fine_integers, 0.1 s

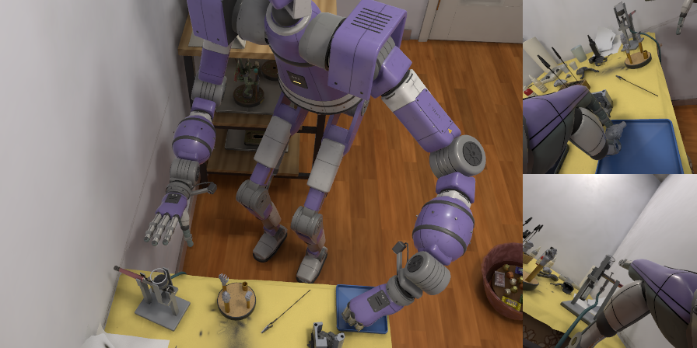R 535 -71 724, 74 31 -60, 55 23 80, 96, tips 46 -30 111, 26 142 99, 5 153 102, -17 145 97. L 445 394 697, -6 -16 -99, -84 54 -4, 10, tips 15 -29 124, 15 -65 126, 7 -43 67, -10 -42 59. Base. Camera 1009 491 1827, -55 -34 -76, -53 85 0
53487,-7052,72437,13482,20325,10173,9600,4630,-3034,11148,2624,14245,9859,471,15279,10243,-1749,14492,9730,44536,39437,69700,14334,-26471,1760,995,1507,-2907,12439,1547,-6455,12553,682,-4349,6711,-981,-4174,5907,0,0,0

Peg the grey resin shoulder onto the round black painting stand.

53489,-7068,72430,13482,20324,10171,9600,4626,-3112,11132,2629,14340,9697,480,15294,10226,-1759,14505,9714,42593,37341,71396,13938,-27709,2348,0,1521,-3353,12335,1604,-5996,12448,680,-4355,6731,-979,-4172,5916,-8,9,0
